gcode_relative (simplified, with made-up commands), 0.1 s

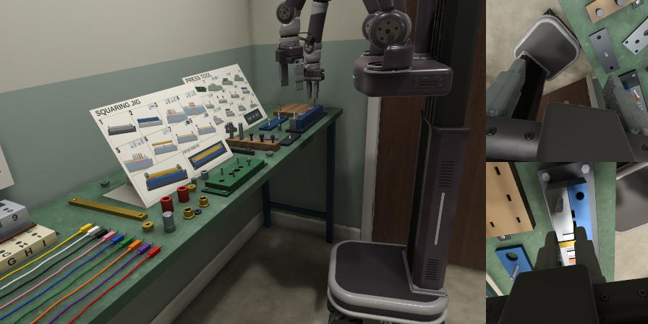R 327 -335 924, 1 0 -100, -97 25 -1, 21. L 353 130 1062, -1 -1 -100, 59 -81 0, 94. Base. Camera 168 1292 1263, 29 -88 -37, -96 -28 -8

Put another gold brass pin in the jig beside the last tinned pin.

T1 G91 G1 X0.2 Y0.0 Z-4.1 A0.0 B0.0 C0.0 S9.7
